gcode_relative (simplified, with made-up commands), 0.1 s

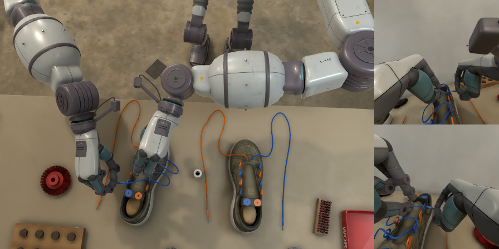R 923 -221 98, 36 44 -82, 93 -11 35, 0, tips 24 48 133, 28 65 136, 8 56 79. L 885 -148 156, 64 -29 -71, -76 -14 -63, 1, tips 23 -35 153, 27 -58 153, 9 -55 79. Base. Camera 980 5 1023, -27 -6 -96, -16 99 -1

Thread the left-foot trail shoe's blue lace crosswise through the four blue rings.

T1 G91 G1 X0.3 Y-2.0 Z-0.1
T2 G91 G1 X0.0 Y0.0 Z0.0 A0.0 B0.0 C0.0 S0.5
T2 M100 (thumb) -1.4 -9.0 -0.8
T2 M100 (index) -2.7 -14.2 2.5
T2 M100 (middle) 0.0 1.1 14.0
